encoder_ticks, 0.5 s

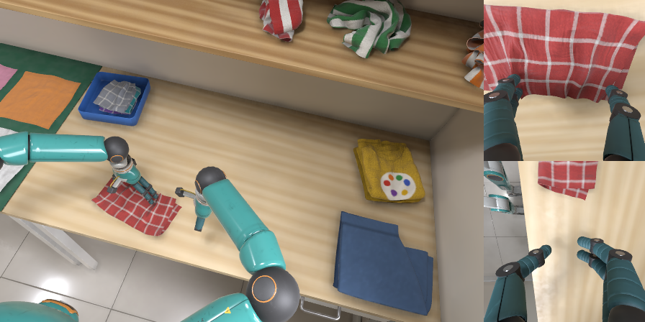R joints 143 81 -118 106 117 -66 40, 507 -242 915, 3 14 -99, 100 5 4, 39, tips 0 -29 146, 12 28 147, -12 27 146. L joints 130 35 -110 74 117 -65 -45, 573 20 818, 0 -1 -100, 21 98 -1, 126, tips 0 74 146, 12 -74 146, -12 -74 146. Torso joints 381. Base. Camera 141 -401 1842, 53 8 -84, 25 -97 6
3677,2965,709,3255,3379,1295,2498,39,0,-29,146,12,28,147,-12,27,146,3529,2443,793,2893,3376,1307,1538,126,0,74,146,12,-74,146,-12,-74,146,381,0,0,2048

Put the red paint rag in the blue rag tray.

3677,2965,709,3255,3379,1295,2498,39,0,-29,146,12,28,147,-12,27,146,3536,2447,797,2902,3377,1302,1544,124,0,70,146,12,-70,147,-12,-70,147,381,0,0,2048
